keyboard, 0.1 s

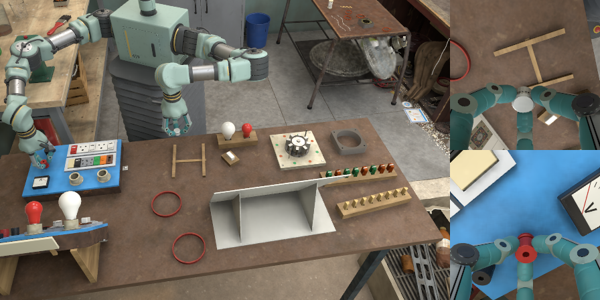R -683 1025 891, 1 100 0, -84 1 -55, 16, tips 0 -15 146, 14 8 146, -14 9 146. L -170 903 941, 0 100 0, -26 0 96, 19, tips 0 16 146, 16 -10 146, -16 -10 146. Base. Camera 1903, 0 73 68, 100 -1 0

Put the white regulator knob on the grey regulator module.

R> a1 e12 x15 L> x15
